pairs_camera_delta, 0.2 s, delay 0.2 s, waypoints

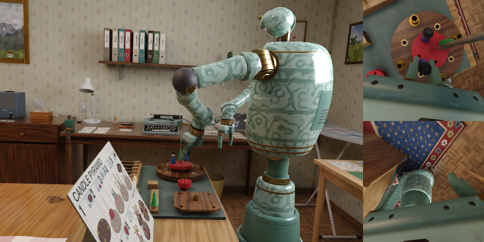R 257 140 1769, -6 99 15, 62 -8 78, 110. L 17 161 1378, -35 87 35, 56 -10 82, 22. Base. Camera 483, 5 -99 -15

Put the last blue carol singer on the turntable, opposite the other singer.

R: position x=+0 y=+0 z=+0 rotation rx=+0.0 ry=+0.0 rz=-0.1 | L: position x=+14 y=+1 z=+37 rotation rx=-0.1 ry=+6.0 rz=+0.8 grip=-22
